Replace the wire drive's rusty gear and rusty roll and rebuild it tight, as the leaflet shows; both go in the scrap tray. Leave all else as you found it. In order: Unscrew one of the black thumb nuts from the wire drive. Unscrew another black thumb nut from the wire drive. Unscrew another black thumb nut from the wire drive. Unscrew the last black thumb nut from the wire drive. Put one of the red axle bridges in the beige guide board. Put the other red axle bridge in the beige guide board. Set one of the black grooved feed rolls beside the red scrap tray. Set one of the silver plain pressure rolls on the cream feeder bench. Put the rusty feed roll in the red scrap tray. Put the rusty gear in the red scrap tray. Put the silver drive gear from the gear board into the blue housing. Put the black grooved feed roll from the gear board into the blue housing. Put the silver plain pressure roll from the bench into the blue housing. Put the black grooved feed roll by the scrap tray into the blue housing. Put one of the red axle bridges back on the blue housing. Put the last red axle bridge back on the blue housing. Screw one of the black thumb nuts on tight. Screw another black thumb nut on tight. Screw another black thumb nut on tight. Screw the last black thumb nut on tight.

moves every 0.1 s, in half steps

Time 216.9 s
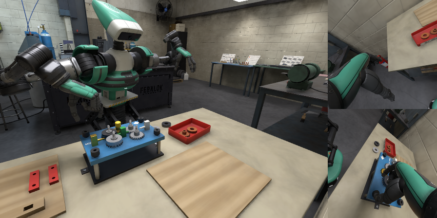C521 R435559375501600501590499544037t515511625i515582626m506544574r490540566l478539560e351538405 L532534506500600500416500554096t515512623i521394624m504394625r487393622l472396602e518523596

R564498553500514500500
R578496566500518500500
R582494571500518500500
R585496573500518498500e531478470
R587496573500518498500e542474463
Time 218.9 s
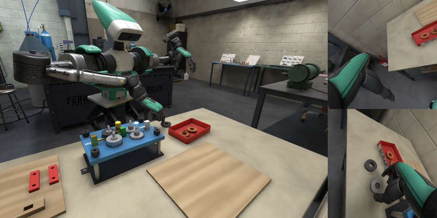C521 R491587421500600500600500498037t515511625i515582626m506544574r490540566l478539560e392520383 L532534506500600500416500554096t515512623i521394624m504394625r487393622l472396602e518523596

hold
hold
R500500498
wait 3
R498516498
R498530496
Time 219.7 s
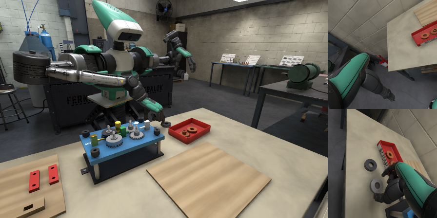C521 R491588420500600500600500498037t515511625i515582626m506544574r490540566l478539560e392521383 L532534506500600500416500554096t515512623i521394624m504394625r487393622l472396602e518523596

R500530496
R500522498
R500512500
hold
hold
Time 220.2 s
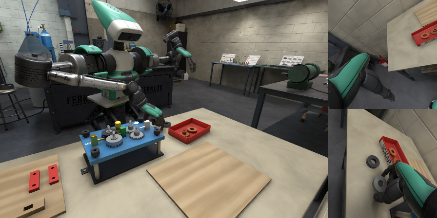C521 R491593420500600500600500498035t515512625i515581626m506544574r490540566l478539560e393522383 L532534506500600500416500554096t515512623i521394624m504394625r487393622l472396602e518523596

hold
Rt500504500i500496500
hold
Rt500504500i500495500
Rt500504500i500495500
Rt500504500i500495500
Rt500504500i500501500
Rt500504500
R500500500t500505499i500493499
R500496500t500512498i501485498m500500497r500500497l501500497
R500486500t501517497i502480496
R500470500t501517497m500500497r500500497
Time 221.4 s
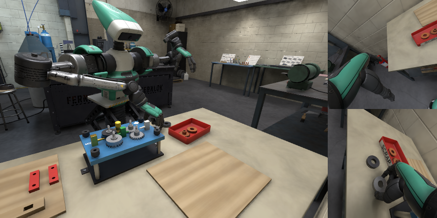C521 R490592420500600500600500498027t515517624i515575625m506544571r490540564l479539558e393522383 L533534506500600500416500554096t515512623i521394624m504394625r487393622l472396602e518523596

R500462500t501519496i502482496m500500497r500500497l501500497
R500458500m500500497
R500468500500500502500m500500497r500500497
R500484500t502518497m500500497r500500497l500500498
hold
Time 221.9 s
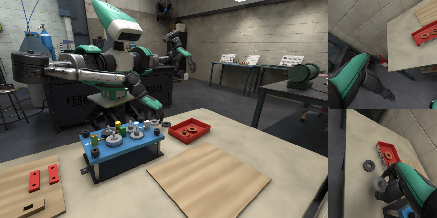C521 R490584420500600500600500498027t515517624i515575625m506544567r490540560l479539554e391520383 L532534506500600500416500554096t515512623i521394624m504394625r487393622l472396602e518523596

Rm500500497r500501497l500501498
hold
R498486500500498500500
R498466498500494500500t501519496m500501498r499501499l500501499
R496442486500486498500
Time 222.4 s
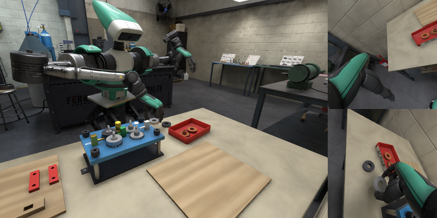C521 R490583420499600500600501499027t515517624i515575625m506544564r490541557l479540552e390520383 L532534506500600500416500554096t515512623i521394624m504394625r487393622l472396602e518523596

R492420469500478500500
R487412453500472500500t501518497r500502499l500501499
R483414440500470500500
R482430426500470500500
R478452412500470500500e477500509
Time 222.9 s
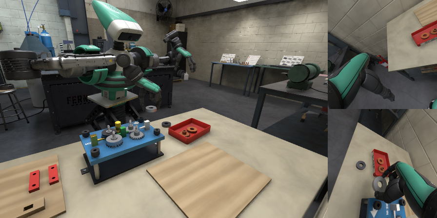C521 R487561406501600500597499523028t515517624i515575625m506545563r490543556l478542551e381519386 L532534506500600500416500554096t515512623i521394624m504394625r487393622l472396602e518523596

R475474402500470502500e485502506
R472492398500470502500e492502505
R471504399500470500500e502504500
R472504398500470500500e512498497
R476502412500474500500e519496494
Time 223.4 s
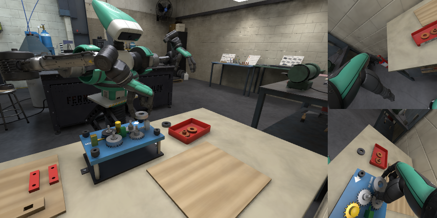C521 R480558382501600500589499546028t515517624i515575625m506545563r490543556l478542551e380519386 L532534506500600500416500554096t515512623i521394624m504394625r487393622l472396602e518523596

R482500434498480500500e519494494
R489500459498488500500
hold
hold
hold
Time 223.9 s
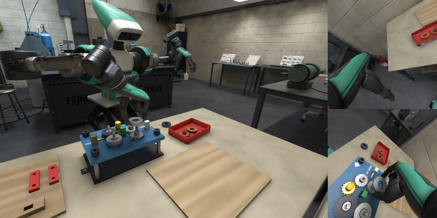C521 R477559370501600500582499557028t515517624i515575625m506545563r490543556l478542551e383519385 L532534506500600500416500554096t515512623i521394624m504394625r487393622l472396602e518523596

R500498500
R500502500
R502512500
R502526500
R502532500t502519496
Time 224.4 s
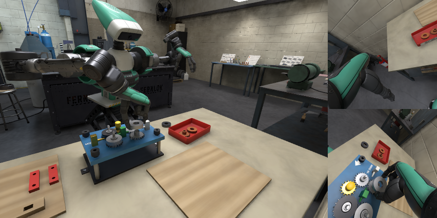C521 R477562370501600500582499557028t515517624i515575625m506545563r490543556l478542551e383519385 L532534506500600500416500554096t515512623i521394624m504394625r487393622l472396602e518523596

R500530500
R500522502
R500514502
R500508500
R498502500
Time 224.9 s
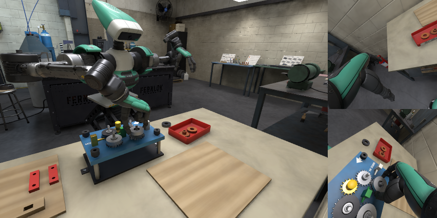C521 R477568370501600500582499557028t515517624i515575625m506545563r490543556l478542551e383520385 L532534506500600500416500554096t515512623i521394624m504394625r487393622l472396602e518523596

hold
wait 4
R500496502
hold
hold
hold
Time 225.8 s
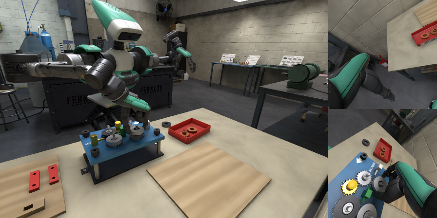C521 R477567370501600500582499557028t515517624i515575625m506545563r490543556l478542551e383520385 L532534506500600500416500554096t515512623i521394624m504394625r487393622l472396602e518523596

R500506500
R500514500
R500514500
R500510500
hold
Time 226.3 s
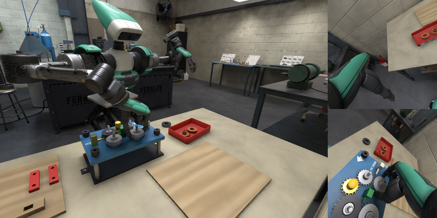C521 R477570370501600500582499557028t515517624i515575625m506545563r490543556l478542551e383521385 L532534506500600500416500554096t515512623i521394624m504394625r487393622l472396602e518523596

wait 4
Rt501509499i501491499
Rt500499500i500499500
Ri500501500
R500498500t500499500i500501500
R500496500t500499500i500502500
R500494500t500498500i500502500
R500486500t500495500i500505500m500499504r500498504l500499503
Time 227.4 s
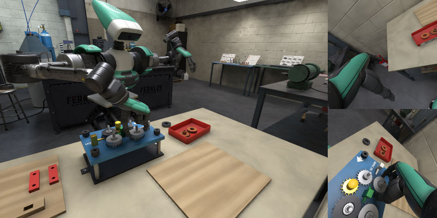C521 R477569370501600500582499557033t515514624i515578625m506545563r490543556l478542551e383521385 L532534506500600500416500554096t515512623i521394624m504394625r487393622l472396602e518523596

R500476502t500497500m500499506r500499504
R500460504500504502500m500500506r500498507l501498506
R503448512500510502500m500500506l500499503
R514456535500512500500m500500505r500500503l500500503
R525474560500512500500m500499504r500500502l500500502
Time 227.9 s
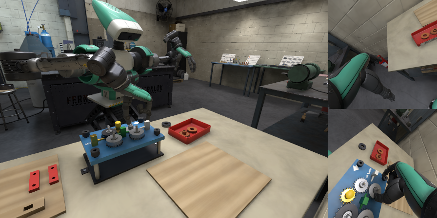C521 R478560373500600500585500552037t515511624i515582625m506544572r490541563l478540556e382520385 L532534506500600500416500554096t515512623i521394624m504394625r487393622l472396602e518523596

R537486582500516500500r500500502e502488500 Le502500500
R543492598500518500500m500500501
R546498602500518500500m500500501r500500502l501500501
R544508602500518500500
R543522600500518498500
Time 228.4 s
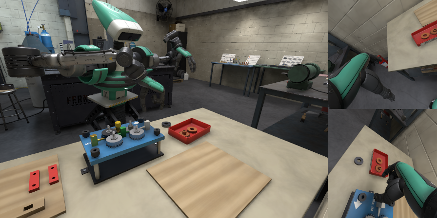C521 R491559401499600499593501537036t515511624i515582625m506543574r490541566l479540559e386517385 L532534506500600500416500554096t515512623i521394624m504394625r487393622l472396602e518523596

R541534598502518498500l500499501e540482496
R541548592502518498500
R538556586500520498500
R538564586500520500500
R535564583500518500500
